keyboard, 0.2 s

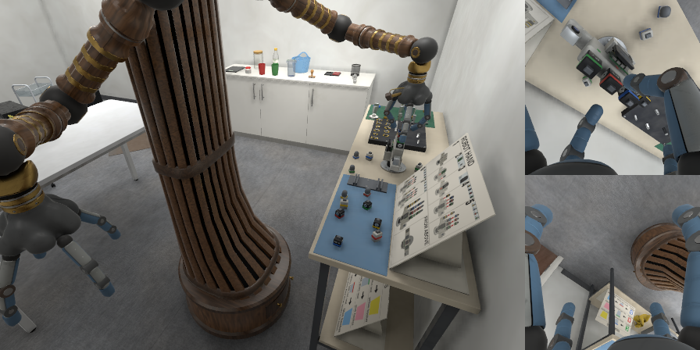R -417 468 359, 0 100 0, 43 0 90, 195, tips 0 -110 179, 109 0 179, 0 109 179, -109 0 179. L 552 470 1016, 4 100 6, -90 1 43, 50, tips 0 34 179, 140 0 161, 0 -35 179, -140 0 160. Base. Camera 1448, -2 56 83, 100 3 0

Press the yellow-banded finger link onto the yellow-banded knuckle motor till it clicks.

L> a1 r10 s1 x9 thumb 0 -5 0 index -39 0 18 middle -1 6 0 ring 39 0 19
